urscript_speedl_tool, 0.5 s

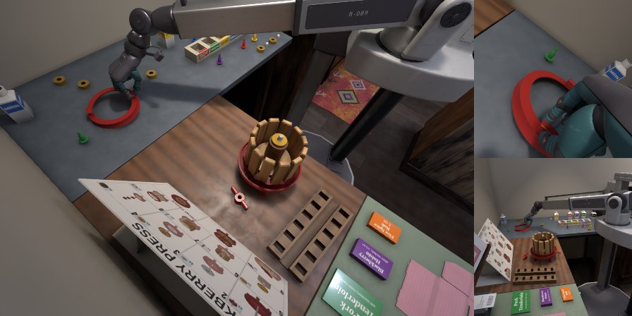R -303 587 602, 0 100 0, -76 0 -64, 6, tips 17 36 121, 23 58 122, 1 55 122, -8 30 73, -16 29 64. Base. Camera 641, 9 85 53, 99 -10 0

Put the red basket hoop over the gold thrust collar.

speedl(in_tool([0.199, -0.028, -0.108, -0.02, 0.00, 0.37]), a=5)
rq_move(255)
set_thumb([0.000, 0.000, 0.000])
set_index([0.000, 0.000, 0.000])
set_middle([0.000, 0.000, 0.000])
set_ring([0.000, 0.000, 0.000])
set_little([0.000, 0.000, 0.000])
set_base([0.000, 0.000, 0.000])
